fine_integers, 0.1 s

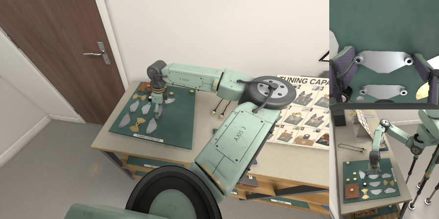R 654 105 19, 0 0 -100, -100 6 0, 96. Base. Camera 234 12 495, 67 10 -74, 15 -99 0
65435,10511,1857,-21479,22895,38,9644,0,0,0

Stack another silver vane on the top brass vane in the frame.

65351,10398,4357,-21476,22892,42,8796,-6,-6,0
